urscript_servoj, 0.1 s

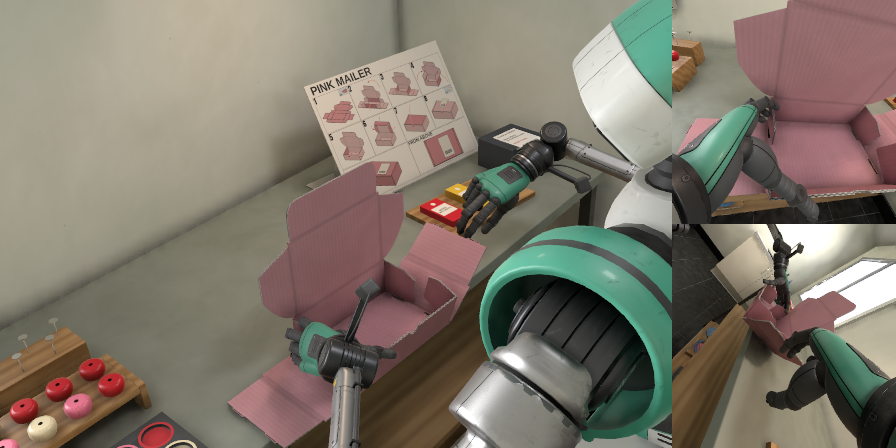R joints 11 49 2 95 108 -76 -94, 468 -279 87, 39 36 -85, -2 92 39, 63, tips 15 8 125, 24 86 126, 6 86 125, -10 40 66, -21 40 59. L joints 22 58 -44 122 26 -35 90, 466 93 58, 15 -71 -69, -98 -18 -3, 96, tips 25 34 109, 27 -124 112, 2 -126 112, -12 -120 113, -28 -117 92. Torso joints 281. Base. Camera -194 723 808, 62 -60 -50, -73 -68 -9
servoj([0.1922, 0.8471, 0.0338, 1.6612, 1.8824, -1.3223, -1.6331]) # right
rq_move(87) # right
set_thumb([0.015, 0.008, 0.125]) # right
set_index([0.024, 0.086, 0.126]) # right
set_middle([0.006, 0.086, 0.125]) # right
set_ring([-0.010, 0.040, 0.066]) # right
set_little([-0.021, 0.040, 0.059]) # right
servoj([0.3882, 1.0098, -0.7680, 2.1360, 0.4570, -0.6178, 1.5723]) # left
rq_move(0) # left
set_thumb([0.025, 0.034, 0.109]) # left
set_index([0.027, -0.124, 0.112]) # left
set_middle([0.002, -0.126, 0.112]) # left
set_ring([-0.012, -0.120, 0.113]) # left
set_little([-0.028, -0.117, 0.092]) # left
set_torso([0.281])
set_base([0.000, 0.000, 0.0000])

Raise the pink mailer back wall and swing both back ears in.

servoj([0.1992, 0.8464, 0.0293, 1.6569, 1.8813, -1.3233, -1.6319]) # right
rq_move(85) # right
set_thumb([0.015, 0.007, 0.125]) # right
set_index([0.023, 0.086, 0.126]) # right
set_little([-0.022, 0.040, 0.058]) # right
servoj([0.4096, 0.9984, -0.7837, 2.1166, 0.4919, -0.6472, 1.5580]) # left
set_thumb([0.016, 0.027, 0.114]) # left
set_index([0.022, -0.122, 0.113]) # left
set_middle([0.004, -0.124, 0.113]) # left
